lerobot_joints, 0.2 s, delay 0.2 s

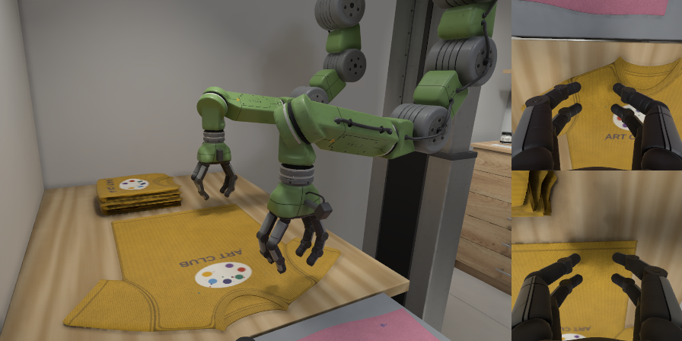R joints 1 -13 50 59 140 118 -41, 479 -205 63, 0 0 -100, -100 0 0, 46, tips 18 -31 146, 18 31 147, -18 31 147, -18 -31 147. L joints 1 -6 32 75 136 125 -45, 476 206 62, 0 -1 -100, 100 0 0, 46, tips 18 31 147, 18 -31 147, -18 -31 147, -18 31 147. Torso joints 812. Base. Camera 797 677 379, -44 -86 -26, -89 45 3
{"right_j1.pos": 1.2, "right_j2.pos": -13.3, "right_j3.pos": 49.8, "right_j4.pos": 59.3, "right_j5.pos": 140.3, "right_j6.pos": 118.1, "right_j7.pos": -41.0, "right_grip.pos": 37, "right_thumb_x.pos": 18.4, "right_thumb_y.pos": -31.1, "right_thumb_z.pos": 146.5, "right_index_x.pos": 18.4, "right_index_y.pos": 31.0, "right_index_z.pos": 146.7, "right_middle_x.pos": -18.4, "right_middle_y.pos": 31.0, "right_middle_z.pos": 146.7, "right_ring_x.pos": -18.4, "right_ring_y.pos": -31.0, "right_ring_z.pos": 146.7, "left_j1.pos": 1.5, "left_j2.pos": -6.0, "left_j3.pos": 31.5, "left_j4.pos": 74.9, "left_j5.pos": 136.5, "left_j6.pos": 125.1, "left_j7.pos": -45.4, "left_grip.pos": 37, "left_thumb_x.pos": 18.4, "left_thumb_y.pos": 31.0, "left_thumb_z.pos": 146.5, "left_index_x.pos": 18.4, "left_index_y.pos": -31.1, "left_index_z.pos": 146.5, "left_middle_x.pos": -18.4, "left_middle_y.pos": -31.2, "left_middle_z.pos": 146.5, "left_ring_x.pos": -18.4, "left_ring_y.pos": 31.2, "left_ring_z.pos": 146.5, "t1.pos": 811.6, "forward.pos": 0.0, "left.pos": 0.0, "turn_left.pos": 0.0}

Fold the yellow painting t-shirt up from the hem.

{"right_j1.pos": 1.0, "right_j2.pos": -11.6, "right_j3.pos": 46.4, "right_j4.pos": 58.3, "right_j5.pos": 142.6, "right_j6.pos": 114.0, "right_j7.pos": -38.6, "right_grip.pos": 37, "right_thumb_x.pos": 18.4, "right_thumb_y.pos": -31.3, "right_thumb_z.pos": 146.5, "right_index_x.pos": 18.4, "right_index_y.pos": 31.3, "right_index_z.pos": 146.8, "right_middle_x.pos": -18.4, "right_middle_y.pos": 31.3, "right_middle_z.pos": 146.8, "right_ring_x.pos": -18.4, "right_ring_y.pos": -31.4, "right_ring_z.pos": 146.8, "left_j1.pos": 1.1, "left_j2.pos": -4.9, "left_j3.pos": 28.5, "left_j4.pos": 74.0, "left_j5.pos": 139.0, "left_j6.pos": 120.1, "left_j7.pos": -41.6, "left_grip.pos": 37, "left_thumb_x.pos": 18.4, "left_thumb_y.pos": 31.6, "left_thumb_z.pos": 146.5, "left_index_x.pos": 18.4, "left_index_y.pos": -31.5, "left_index_z.pos": 146.6, "left_middle_x.pos": -18.4, "left_middle_y.pos": -31.5, "left_middle_z.pos": 146.6, "left_ring_x.pos": -18.4, "left_ring_y.pos": 31.5, "left_ring_z.pos": 146.6, "t1.pos": 811.6, "forward.pos": -0.2, "left.pos": 0.2, "turn_left.pos": 0.0}
